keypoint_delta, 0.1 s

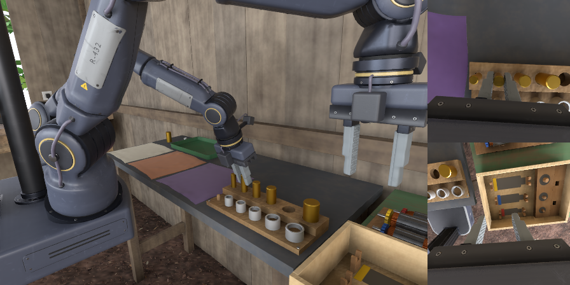R 217 144 334, 0 100 0, 61 0 -79, 47. L 70 291 664, 27 94 21, 61 0 -79, 18. Base. Camera 359, -2 26 97, 100 6 0

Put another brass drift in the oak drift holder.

R500500500 L499506500498500504504500497
